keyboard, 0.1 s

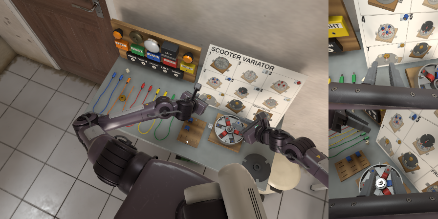R 305 955 367, -44 67 60, 80 -1 60, 33. L 152 958 488, 44 68 58, 80 0 -60, 25. Base. Camera 1093, -1 91 41, 100 1 0

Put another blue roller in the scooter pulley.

R> a23 f5 w8 q4 L> a19 f1 w12 q2
